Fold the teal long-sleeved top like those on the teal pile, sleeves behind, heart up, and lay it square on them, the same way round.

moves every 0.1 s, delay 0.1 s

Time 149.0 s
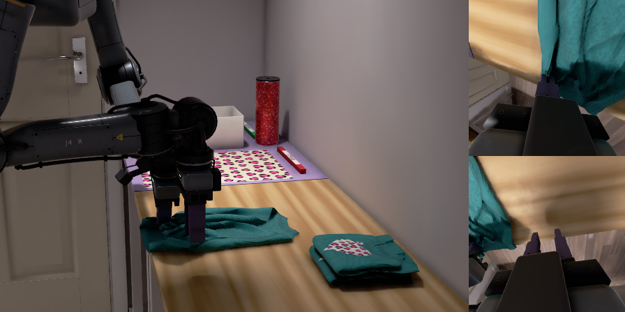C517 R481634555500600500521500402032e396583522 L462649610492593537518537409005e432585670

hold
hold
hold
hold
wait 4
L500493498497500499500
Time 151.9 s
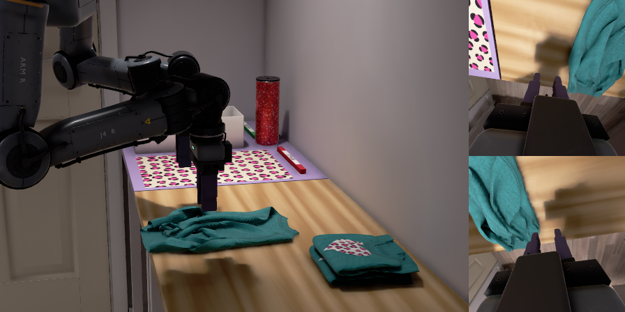C517 R486627574500600500521500402032e411587525 L471627642500600500521500402029e403579691

R499500500
hold
hold
R499508505 L504508492500500500503
R498516510 L508516484
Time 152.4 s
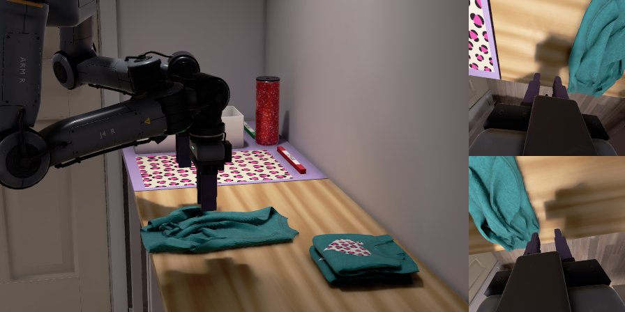C517 R486627574500600500521500402032e411587525 L472627642500600500520500402029e403579691

R498518511 L509518479
R499518512 L509518480
R498518513 L509518481
R498518512 L509518481
R498518511 L508518481
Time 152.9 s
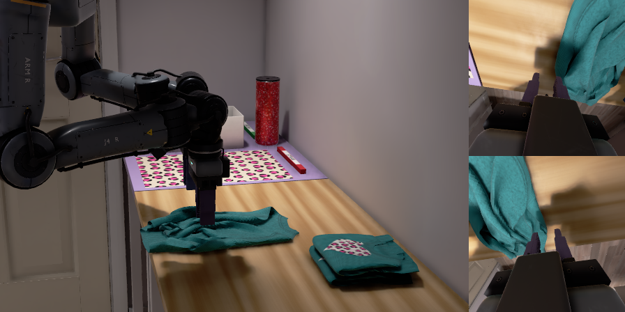C517 R485637581500600500521499402032e413587526 L476637631499600500520500402032e407583680

R498518511 L508518482
R498517507 L505517489
R499516502 L502516497
R500516501 L499517500
R500517501 L499517500
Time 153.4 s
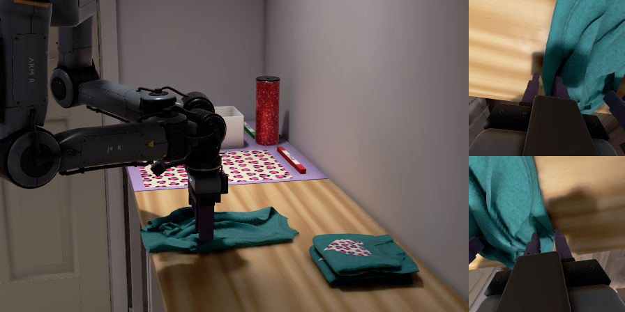C517 R484647584500600500521500402032e414587527 L479647625500600500521500402032e407586668

R500517500 L500516500
R500515500 L501515500
R500509499 L500509500
L499503500
hold
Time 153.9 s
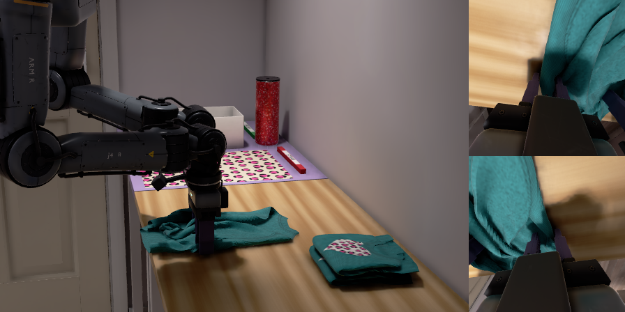C517 R484654585500600500521500402032e414587528 L479653625500600499520500402032e402586660

hold
hold
R499502499500500500492 L499503501500500500495
L499503500
R499502500 L499503500501500500500
hold
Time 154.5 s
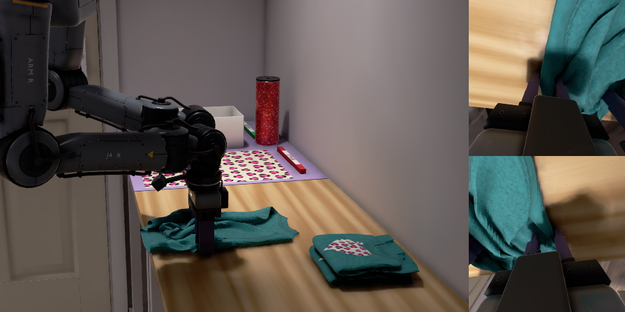C517 R484654585500600501521501402032e414587528 L479654625500600498520498402027e401586658

hold
L499503501
hold
hold
R499502499499500500496 L499503501501500500492
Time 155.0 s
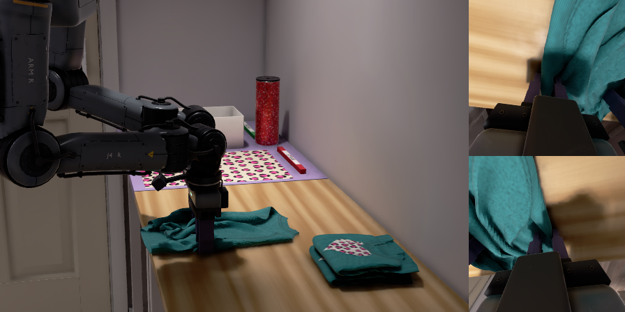C517 R484654585500600501521501402024e414587528 L479653624500600499520499402027e402586659

hold
L499503500
hold
R499502499499500500494 L499503501501500501496
hold
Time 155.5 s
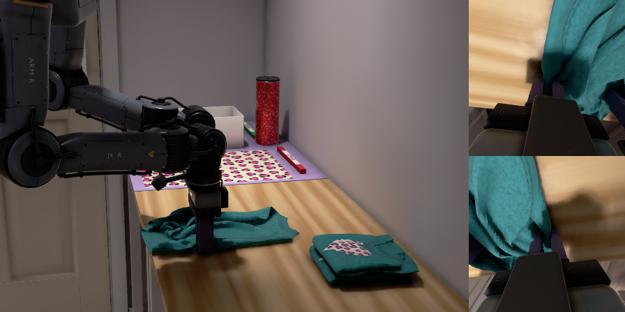C517 R484654585500600501521501402020e414587528 L479653624500600499520499402019e402586659

R499502499 L499503501
R499502499500500500495 L499503501501500500494
hold
R499503499 L499503501
R499503499499500500497 L499503501501500500497
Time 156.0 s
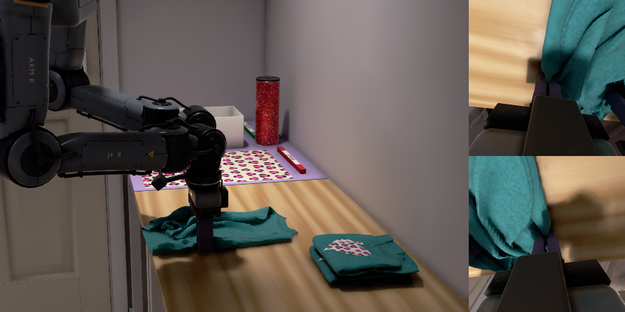C517 R484654585500600501521501402009e414587529 L479653624500600499520499402009e402586659

R499502499
R499502499499500500503 L499503501
R499503499499500500495
L499503501
R498502500 L499503500
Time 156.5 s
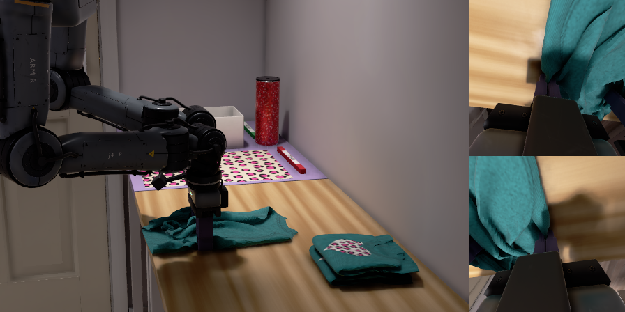C517 R484654586500600500521500402005e415587528 L479653624500600499520499402007e402586659

hold
hold
hold
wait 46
R499498500501500501500 L499499500500500500500
R499494500502500501500 L499495499499500499500
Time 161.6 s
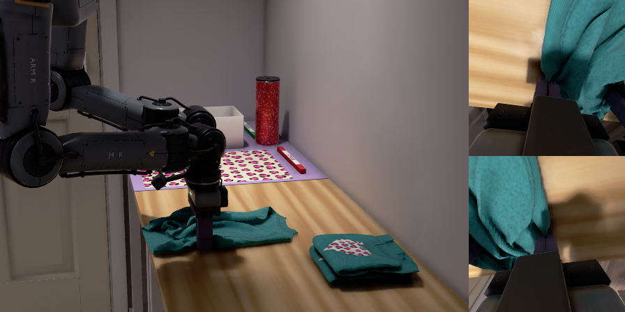C517 R484654586500600500521500402004e415587528 L479653624499600499520499402007e403586659

R499490502 L500493498498500499500
R499490503502500500500 L501492497498500499500
R499492505503500501500 L502494496497500499500
R498495507504500501500 L501497495496500500500
R498496508504500501500 L500497494495500499500
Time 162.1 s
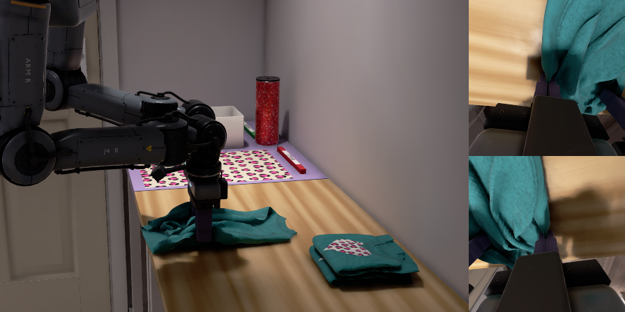C517 R484649588499600505521505402004e412587531 L480650622501600494520494402007e401586658

R498497508504500501500 L501498494496500499500
R498501508 L501501496
R498505508501500500500 L502503496
R499507508 L501504496
R499507507 L500504496
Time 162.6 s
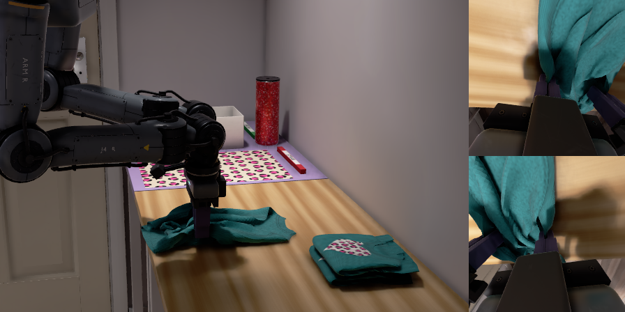C517 R483649592498599510521510403004e409587535 L480650619502599490520490402007e398585651

R499505504
hold
hold
R500500500500500500514 L500500500499500500511
hold
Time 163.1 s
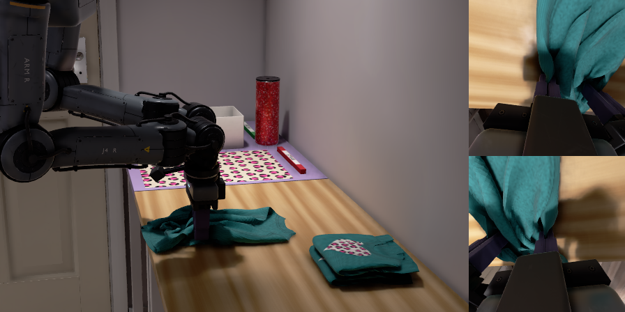C517 R482651594498599510521510403004e410587536 L480651619502599490520490403007e398585650

hold
hold
hold
hold
hold
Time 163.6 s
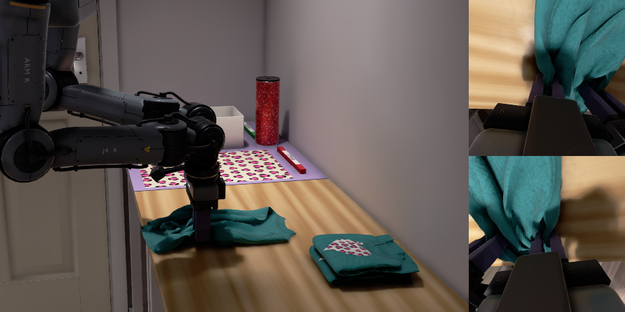C517 R482651594498599510521510403018e410587536 L480651619501599489520489403018e398585649

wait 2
R500499500 L500499500
R500490500 L501490500
R500481500500500500503 L501481500500500500503
R500477500 L501477501
R499477499 L498477502501500500500
R498478490498500500500 L492478508502500500500e513499538
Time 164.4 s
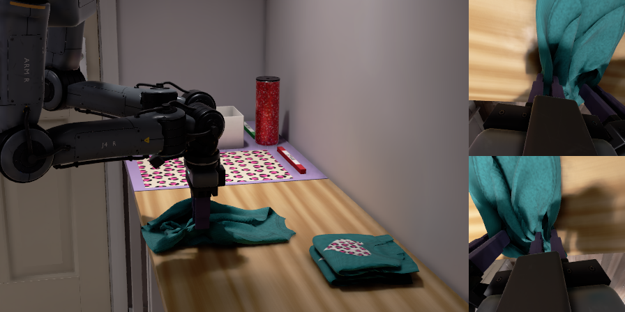C517 R482643593498599510521510403018e410587535 L480643619502599489520489403018e401586657

R498480481497500499500 L485481515503500501500e510496544
R498482476496500499500 L482482518504500501500e507493545
R497482475495500499500 L481482519505500502500e507490544
R497481476495500499500 L482481520505500502500e507488540
R497483478496500500500 L484483518504500501500e506488534
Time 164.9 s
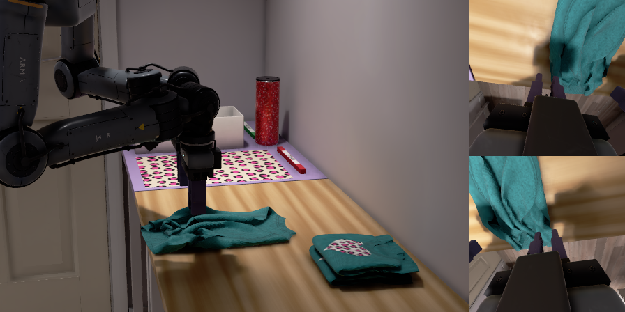C517 R481632582500600503521503402021e409587527 L472632628500600497520497402021e406583681

R498490486497500500500 L490490510
L496497503
hold
hold
R501510503500500500492 L507510499500500500493
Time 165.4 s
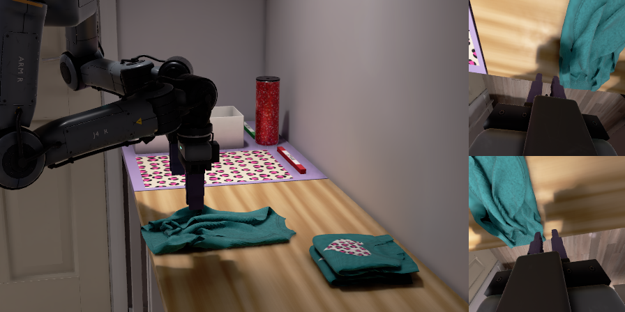C517 R480628578500600500521500402021e409586523 L468628631500600499520499402021e408580690

R502520505500500500487 L514519497500500500488
R502524505 L516522496
R502523505501500500479 L516522497500500500479
R501523506 L515522497
R501522506 L514521496
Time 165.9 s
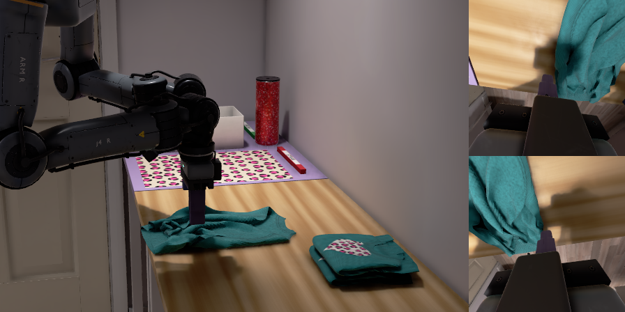C517 R481639580500600500521500402000e410586524 L476638630500600499520500402000e406584679

R501518507 L510517493
R499513509 L505513489
R497511509 L503511487
R498511508 L503511487
R499510507 L502510490
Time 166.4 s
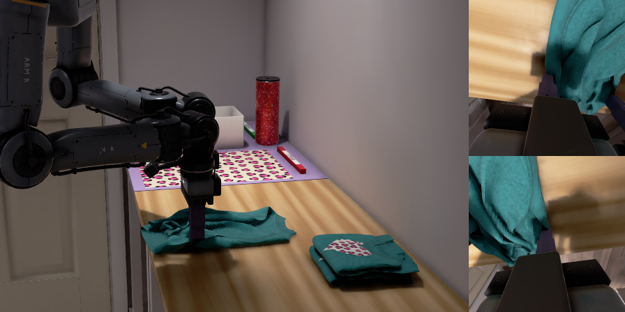C517 R480648585500600500521500402000e412587526 L480648624500600500520500402000e406586666

R499509506 L501509493
R499508505 L501509495
R498507504 L501509495
R499504502 L500505496
L500502498
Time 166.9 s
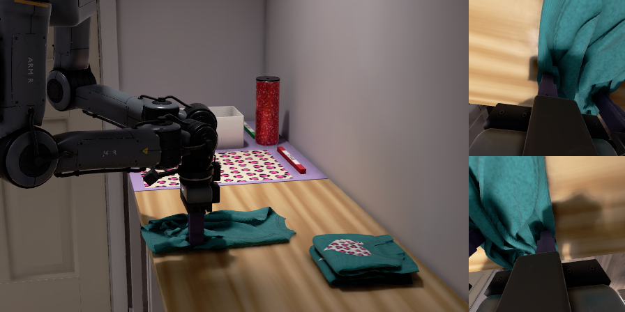C517 R480652587500600500521500402000e413587527 L480652621500600500520500402000e406587661

hold
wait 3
R500502500 L500502501
R500504500 L500504501
R500504500 L500504500
R500503500 L500505500
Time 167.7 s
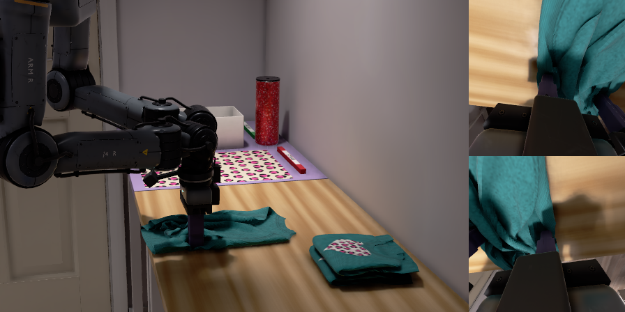C517 R480653587500600500521500402000e413587527 L480653621500600499520500402000e405587659

R500503500
hold
hold
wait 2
R497503499 L497504500
R494503498 L495504499
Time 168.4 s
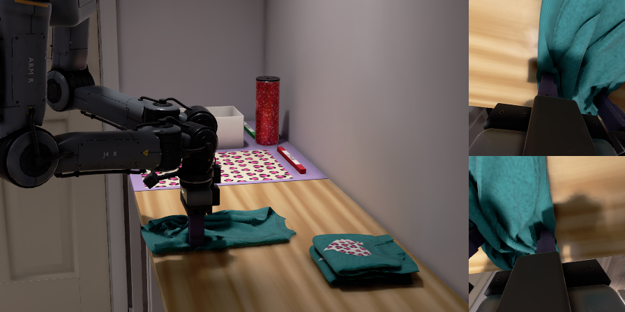C517 R480653587500600500521500402000e413587527 L480653621500600499520499402000e405587659

R492503498 L493504499
R490503497 L491504499
R490503497 L490504498
R491503497 L491504498
R491503497 L491504499
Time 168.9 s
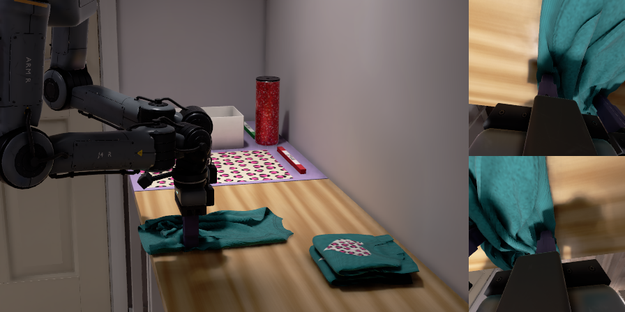C517 R477653587500600501521500402000e411587525 L478653620500600499520499402000e404586660

R491503498 L491504499
R493503498
hold
R497503499
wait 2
R496503498 L495504500
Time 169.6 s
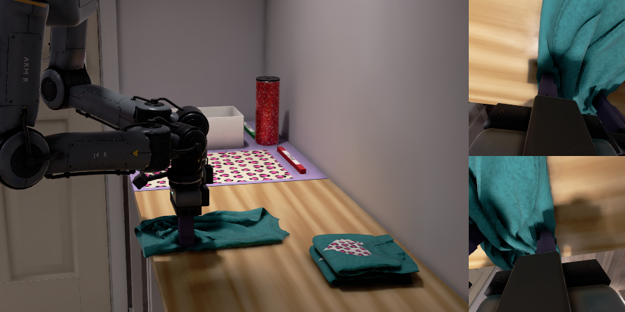C517 R475653586500600501521501402000e410586523 L477653620501600499520499402000e402586661

R494503498 L493504500
R493502498 L492504499
R493502498 L492504499
hold
hold
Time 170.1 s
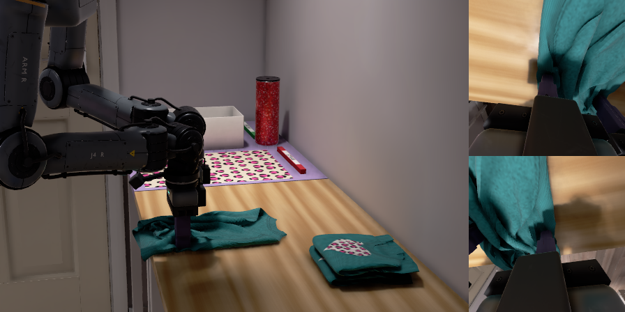C517 R473653586500600501521500402000e409586522 L475653620501600499520499402000e402586661

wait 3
R498491498 L497492500
R499479498 L498480501
R501473499 L501474502
R504474500499499500510 L503475503500501500510
R514484500499494500508 L508484505500506501508
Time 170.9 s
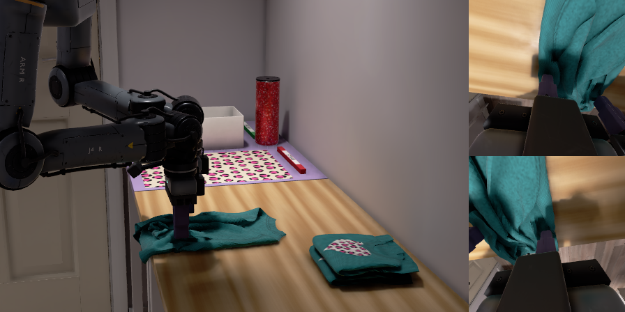C517 R473646585500600501521501402000e409586521 L474646620500600500520500402000e407586670

R525493501500487500510 L515493508500512501510
R530496502500484500500 L521496509500516500500
R529497502500484500516 L520497510500516500516e507502493
R529497502500485500500 L520497510500516500500
R530497502500485500514 L520497510500516500515
